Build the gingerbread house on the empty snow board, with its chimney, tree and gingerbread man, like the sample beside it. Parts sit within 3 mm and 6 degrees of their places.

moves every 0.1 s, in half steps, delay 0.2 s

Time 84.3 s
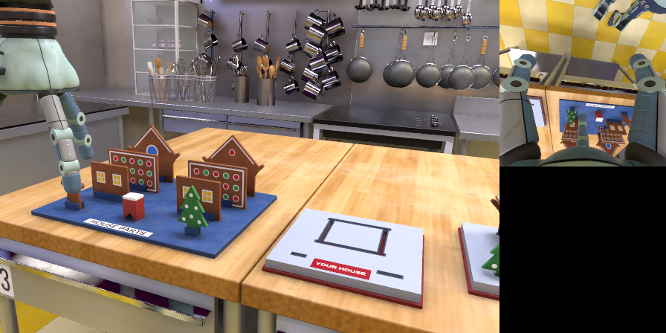C516 R437538372501600500429500571142t500418647i571541647m429541647e360447342

hold
B503499502
B510496507
B520491514
B531487521
B540484527
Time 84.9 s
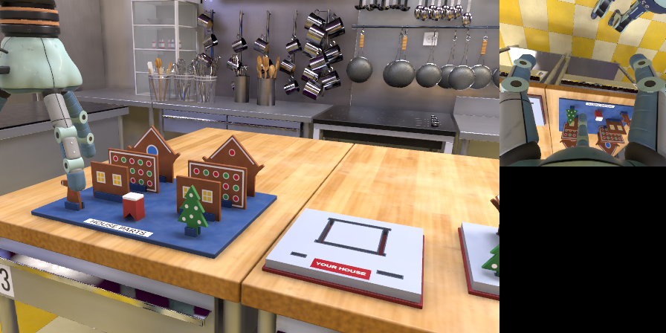C516 R438537374501600501428500570142t500418647i571541647m429541647e362447342

B549481533
B554479536
B559477540
B561476541
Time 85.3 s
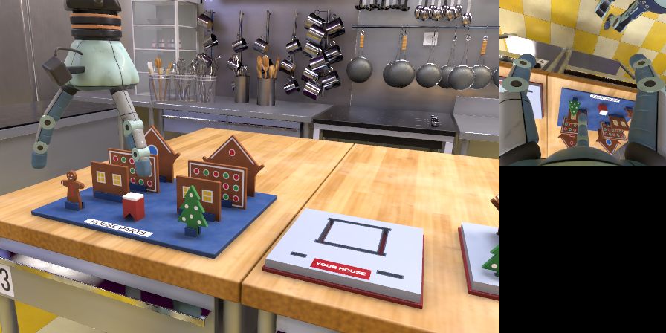C516 R453538389501600501423500563142t500418647i571541647m429541647e377447350

B562476542
B560476541
B557478539
B554479537
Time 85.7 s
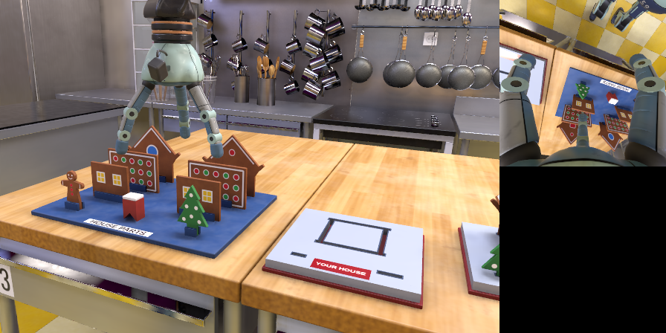C516 R473538413501600501415500553142t500418647i571541647m429541647e401447364

B548481533
B540484527
B530488520
B520492514
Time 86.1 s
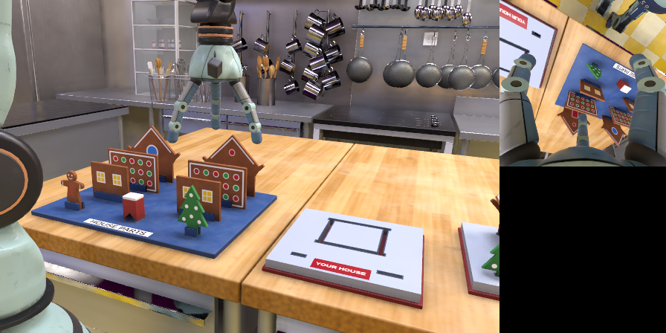C516 R486538436500600500410500544142t500418647i571541647m429541647e421447380

B510496508
hold
hold
hold
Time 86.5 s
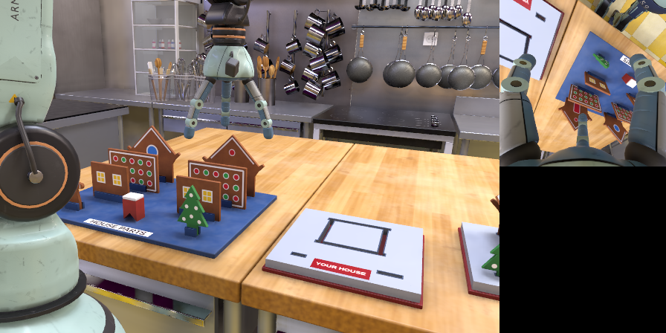C516 R489538443500600500409500540142t500418647i571541647m429541647e429447387

hold
hold
hold
hold
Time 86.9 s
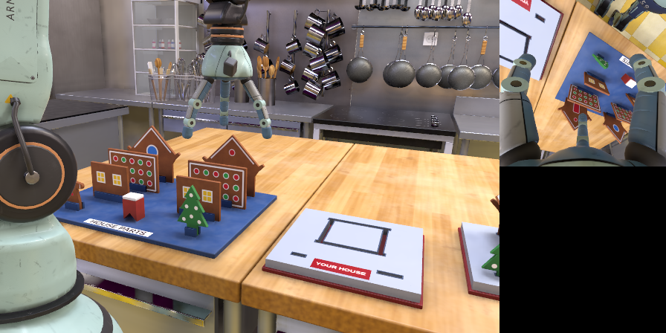C516 R489538443500600501409500540142t500418647i571541647m429541647e428447387

E497500
E479500
E449499
E416499
E394499
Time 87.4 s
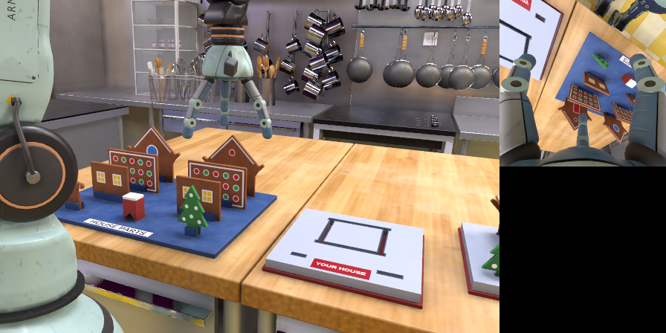C516 R489538443500600501409500540142t500418647i571541647m429541647e428447387

E390499
E407499
E439499
hold
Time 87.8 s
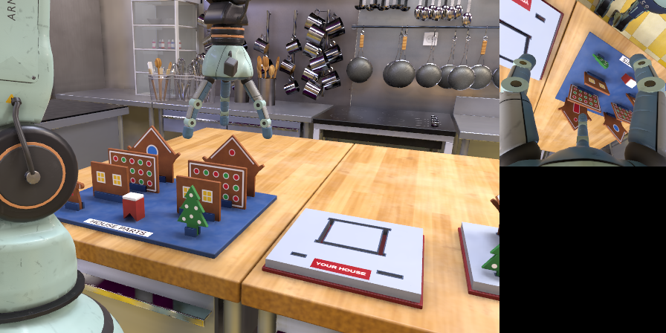C516 R489538443500600501409500540142t500418647i571541647m429541647e428447387

hold
hold
hold
hold
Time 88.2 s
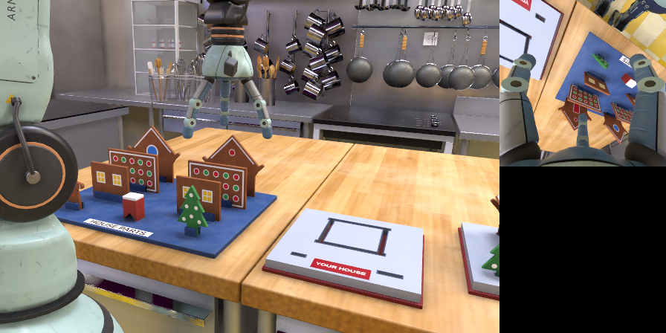C516 R489538443500600501409500540142t500418647i571541647m429541647e428447387

hold
R489500519500508500500t500504500i496498500m504498500
R475502539500518500500t500512500i490494500m510494500
R465504558500528500500i490494500m510494500
R458504571500534500500t500510499i491495499m509495499
R454504577500538500500t500507500i491495500m509495500
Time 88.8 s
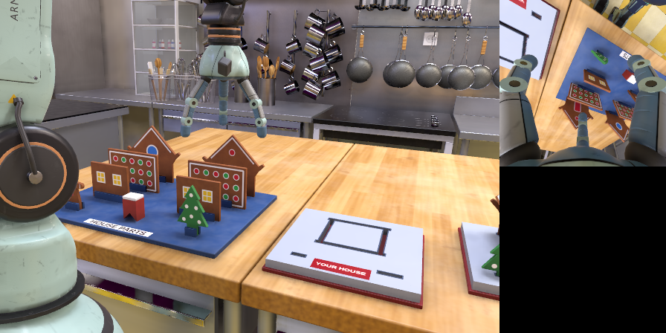C516 R486538448501600500413500549132t500426647i564537647m436537647e430447389

R453506579500538500500t500506500i490495500m510495500
R451506581502538501500t500505500i490494500m510494500
R451506581502538501500t500506500i490494500m510494500
R453504579502540501500t500507500i490494500m510494500
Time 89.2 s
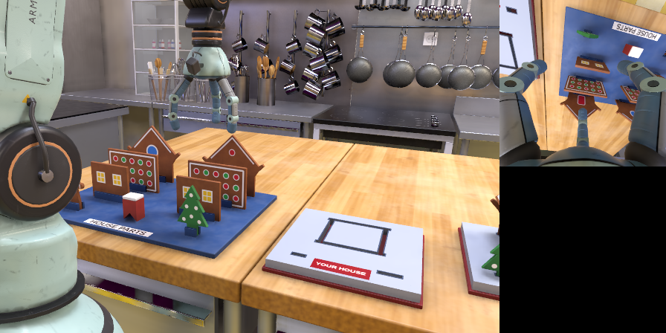C516 R477539463501600499427501568111t500435647i554532647m446531647e433448394

R453504579502540501500t500508500i490494500m510494500
R451506581502538501500t500508500i490494500m510494500
R451506581502538501500t500509500i490494500m510494500
R453506579503538499500t500509500i489494500m511494500
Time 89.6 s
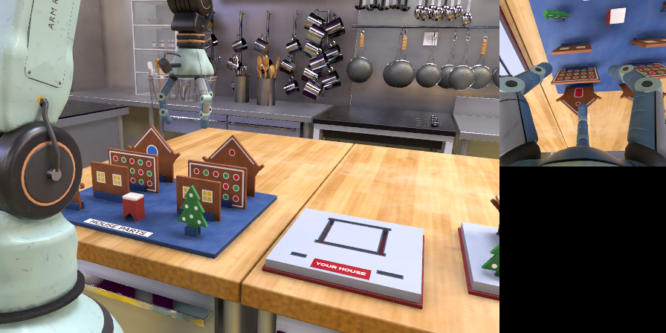C516 R465540483500600500453501588085t500444647i541524647m459524647e436452407

R453506579503538499500t500509500i489494500m511494500
R453504579502540501500t500512500i489494500m511494500
R453504579500540500500t500512500i489494500m511494500
R453506579500538500500t500512500i495497500m505497500
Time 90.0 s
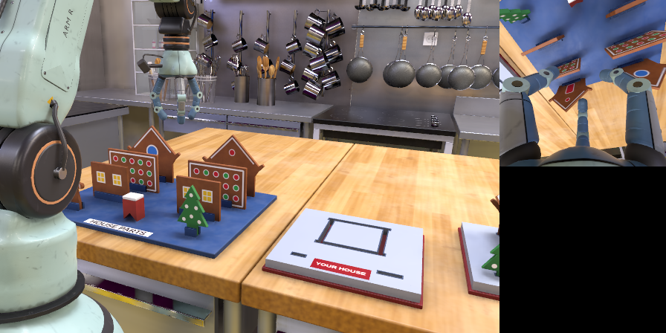C516 R457541498501600500476500597062t500453647i531518647m469518647e436455417

R451508581502538501500t500512500i495497500m505497500
R451510581502538501500t500512500
R454512577502538501500t500505499i491495497m509495497
R455516576503536499500t500504500i499499500m501499500
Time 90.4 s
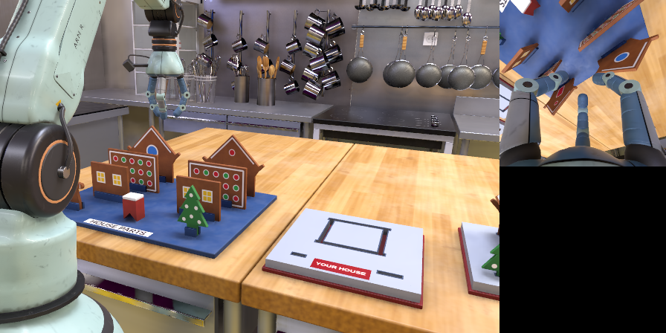C516 R445542517500600499509501600037t500470647i521513647m479512647e434466435

R457520570503534499500t500503500i501500500
R467524555502526501500
R481522535500518500500m498501500
R490514518
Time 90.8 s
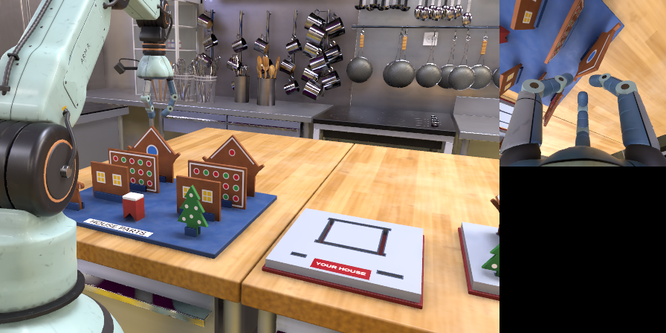C516 R436545532500600500532500595028t500475647i518510646m482510646e431476446

hold
hold
hold
R503524499502500501500
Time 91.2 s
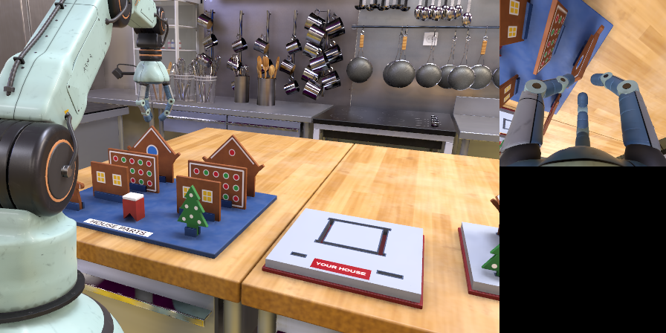C516 R433549537500600499540500592030t500477647i520511647m480511646e430481450

R504550498t500503500i497498500m503498500
R503570499502500501500t500504499i496498499m504498499
R500578500t500505500i496498500m504498500
R500570500t500505500i496498500m504498500
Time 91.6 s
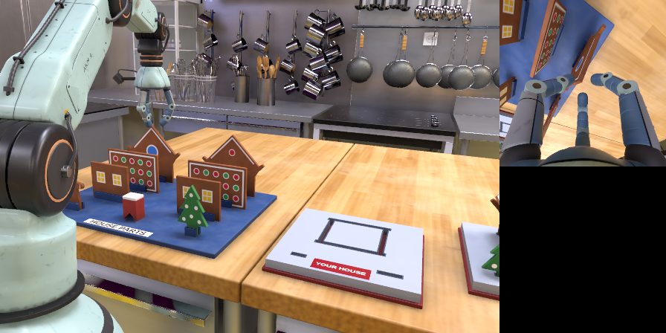C516 R434555536500600500540500592027t500479647i519511647m481511646e430482451

R500546500i496498500
R498524499t500505500i496498500m504498500
Rt500505500i496498500m504498500
R500500500t500505500i496498500m504498500
